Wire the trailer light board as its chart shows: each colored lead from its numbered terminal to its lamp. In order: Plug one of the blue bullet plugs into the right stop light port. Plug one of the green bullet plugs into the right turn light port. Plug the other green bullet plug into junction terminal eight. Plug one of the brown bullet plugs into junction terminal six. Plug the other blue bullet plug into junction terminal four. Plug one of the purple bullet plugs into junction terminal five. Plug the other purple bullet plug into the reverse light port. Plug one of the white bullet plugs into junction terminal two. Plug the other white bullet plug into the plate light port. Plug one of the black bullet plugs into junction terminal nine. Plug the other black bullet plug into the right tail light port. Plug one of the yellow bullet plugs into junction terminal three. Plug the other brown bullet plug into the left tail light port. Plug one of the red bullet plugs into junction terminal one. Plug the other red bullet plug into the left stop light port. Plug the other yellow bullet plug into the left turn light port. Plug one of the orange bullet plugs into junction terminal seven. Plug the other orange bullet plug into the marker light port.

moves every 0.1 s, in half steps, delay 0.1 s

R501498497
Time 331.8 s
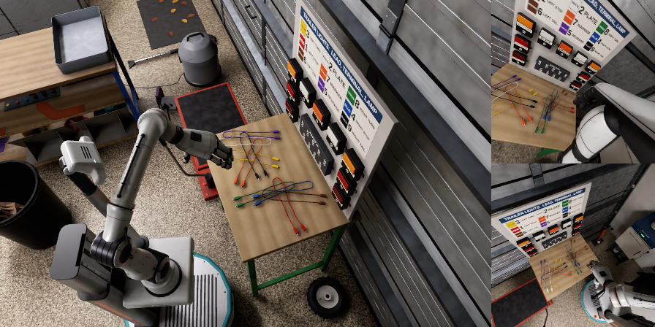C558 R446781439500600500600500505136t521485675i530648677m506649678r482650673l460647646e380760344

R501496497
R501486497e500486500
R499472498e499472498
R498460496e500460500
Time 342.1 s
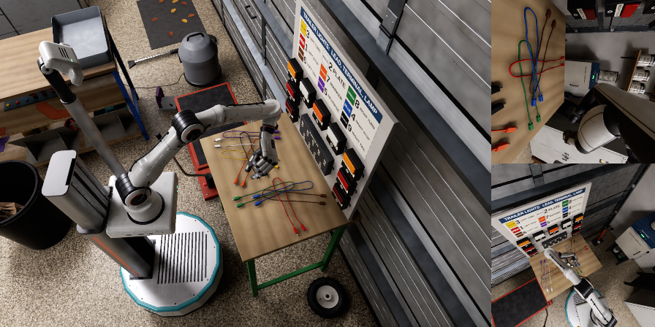C558 R487848459429557459553505416008t522545677i522587678m509562606r486557594l469556585e428762462

R531558472490510507500
R524554477493506503500
R522548481495504503500
R515540484
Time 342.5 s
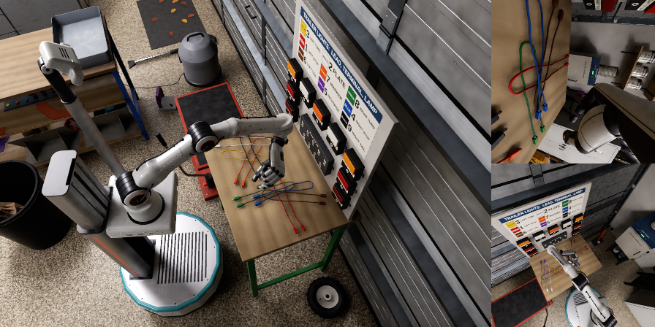C558 R493860454424551460547501412009t522545677i522588678m509562606r486557594l469556585e439780463

R510540489500502500500
R505534493
R503528496499500498500
R499514498
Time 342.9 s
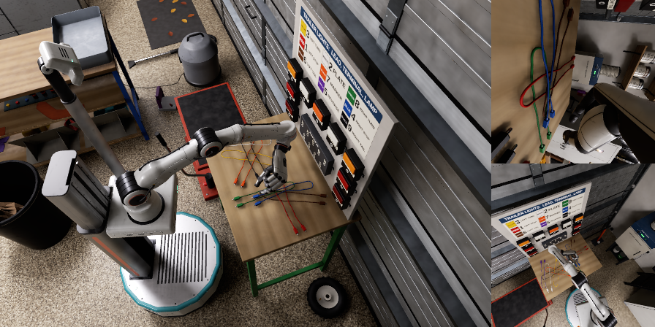C558 R496869452422550461545501411009t522545677i522588678m509562606r486557594l469556585e443790463

hold
hold
hold
hold
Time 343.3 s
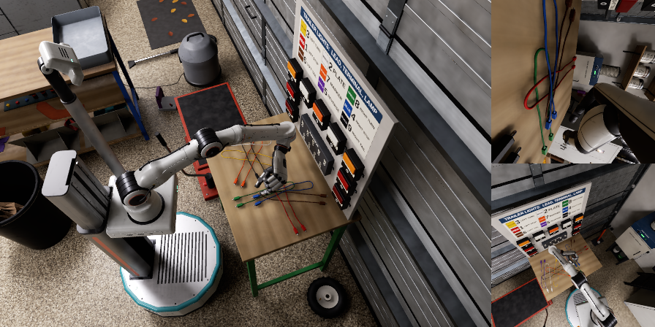C558 R496870452423550461545500411009t522545677i522588678m509562606r486557594l469556585e443791463

hold
R496496497
hold
hold
hold
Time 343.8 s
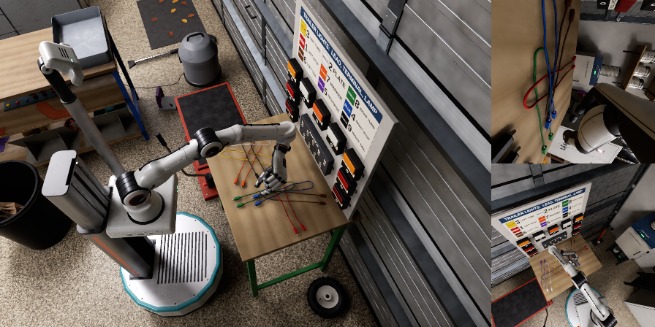C558 R496870452423550461545500411009t522545677i522588678m509562606r486557594l469556585e443790463

R493504495501498497500
R488512493503498492500
R484516494503498488500
R485516496504496485500
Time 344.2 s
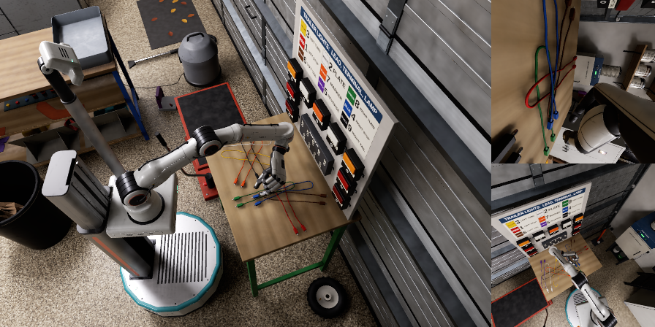C558 R494872451425553460546499411009t522545677i522588678m509562606r486557594l469556585e442787463

R485518496504496485500
R485520496503496488500
R488524497503498492500
R495524498
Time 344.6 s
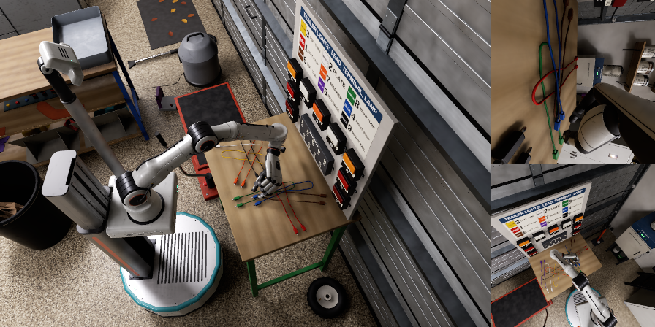C558 R492877451431560459549496413009t522545677i522588678m509562606r486557594l469556585e439780463

R496516497
hold
R499496498
hold
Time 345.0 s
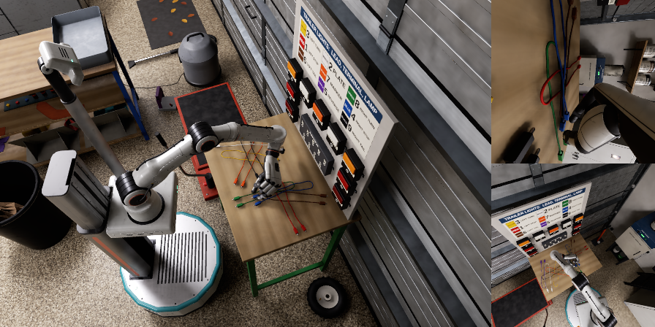C558 R491880451432561460548497413009t522545677i522588678m509562606r486557594l469556585e439781463

hold
R499504498
R497508499500502500500
R496510497
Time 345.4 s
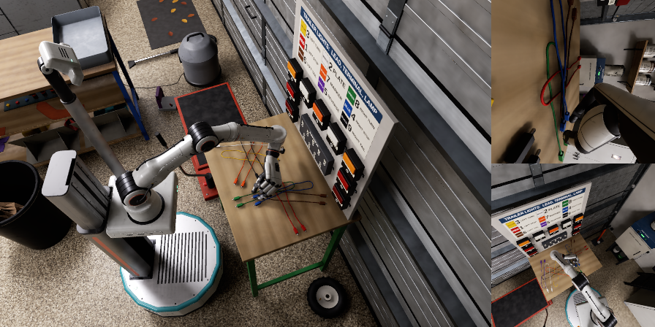C558 R491881451432561460548497413009t522545677i522588678m509562606r486557594l469556585e439781463

R498510496500502500500
R498510496500504500500
R499510498
R499510498500502500500
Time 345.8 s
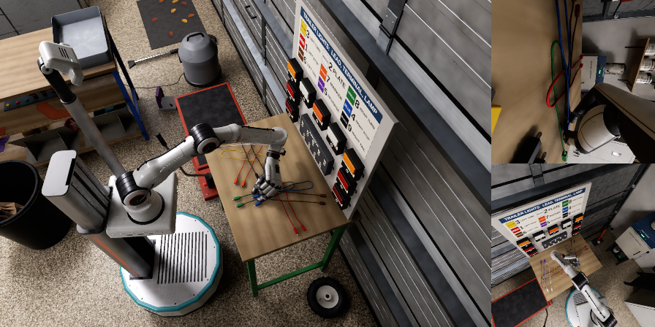C558 R491883451431561461546496411008t522545677i522587678m509562606r486557594l469556585e441783463

R497510499
R496510497
R496496497t502499500
hold
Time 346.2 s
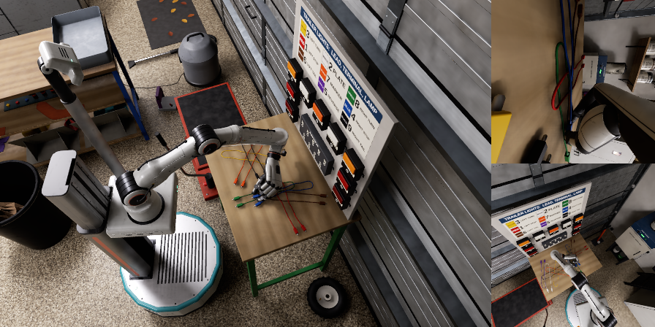C558 R492885451430561462546497411008t518546676i522587678m509562606r486557594l469556585e441786463

Rt503499500
Rt502499500
hold
Rt502499500
hold
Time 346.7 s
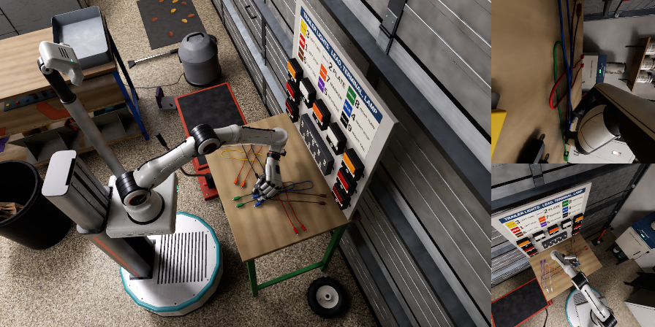C558 R491884451430561462546496411009t521545676i522587678m509562606r486557594l469556585e441785463

Rt501504500i500497500
R498500496i500496500
R498502496t500504500i500496500
Rt500505500i500496500
Rt501505500i500496500
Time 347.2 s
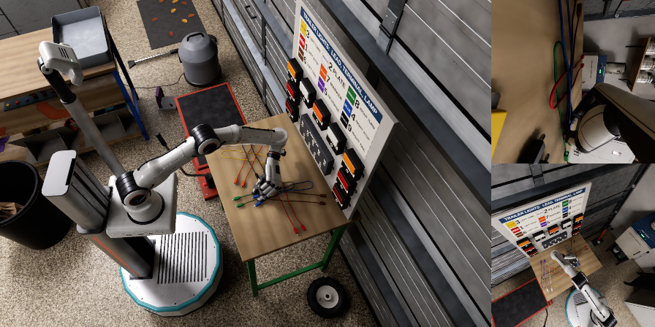C558 R491884451430561462546497411005t520547677i522584678m509562606r486557594l469556585e441785463

Rt502505500i501496500
Rt502503499i500498499
Rt503512497i502489497m500500497r500500498l501500498
R497500499t504520494i503482494m500499495r500500496l501501496
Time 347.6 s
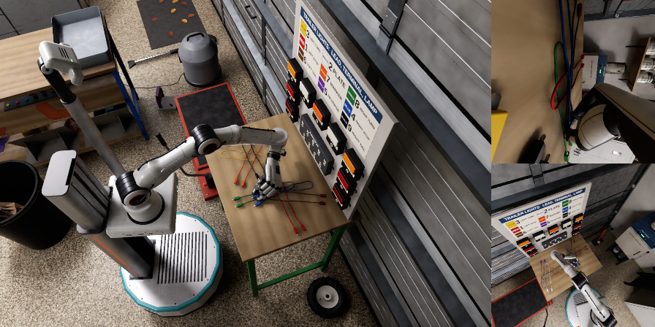C558 R491884451430561462546497411001t519549677i523582678m509562606r486557594l469556585e441785463

Rt504523492i504479492r500500496
Rm500500495r500500496l501501496
Rt504522493m500500495r500500496l501501497
Ri503480492r500500496l501501497
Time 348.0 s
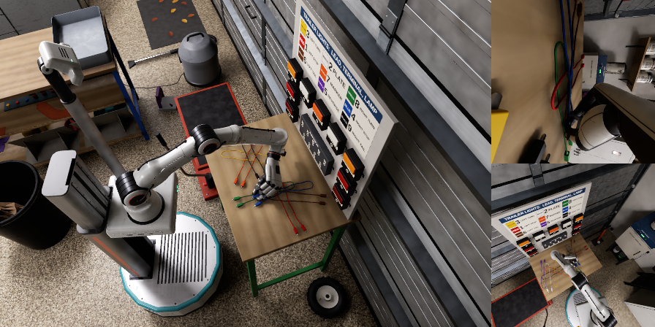C558 R491884451430561462546496411000t519552676i524579678m509561600r486557589l470557580e441785463

Rm500500496r500501496l500501497
Rm500500496r500501496l500501497
hold
Rm500500496r499501496l500501497
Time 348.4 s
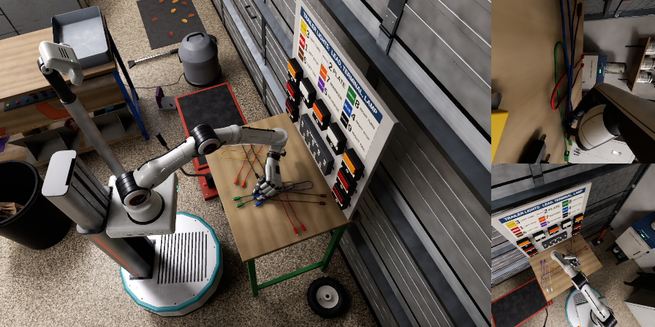C558 R491884451430560462546496411000t518552676i524579678m509562595r486558584l470558576e441785463

hold
R499492498m500501497r499501497l500501497
R499476498m500502498r500502498
R497456499502498499500
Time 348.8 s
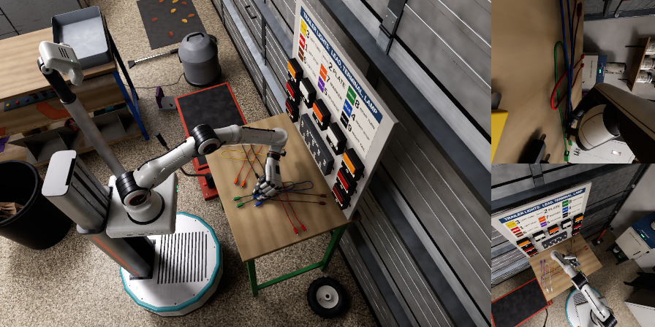C558 R491884451430560462546496411000t518552676i524579678m509562591r486558581l469559573e441785463

R497436499506490499500
R498426501507480501500
R498430501509472505500
R498442501510466506500
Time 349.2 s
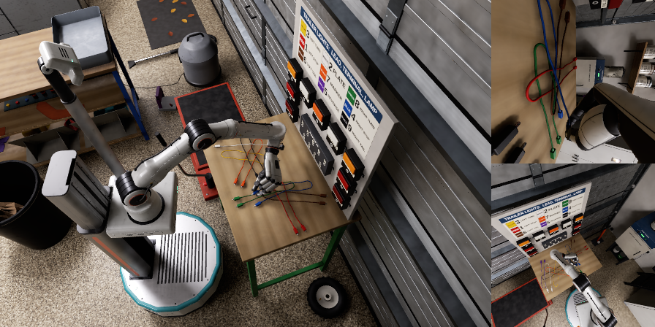C558 R492872451433562459552499415000t518552676i524579678m509564590r486560579l469559572e436773462

R498448501511464508500
R495454503511464508500
R496460502510464506500
R496462500510464506500
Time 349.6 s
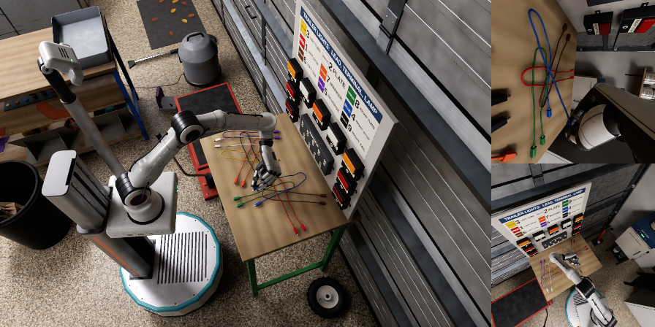C558 R492861451442562447573509432000t518552676i524579678m509564590r486560579l469559572e427758460

R496460500510464506500
R494460501512466506500
R494458501513466505500
R495458498514464502500
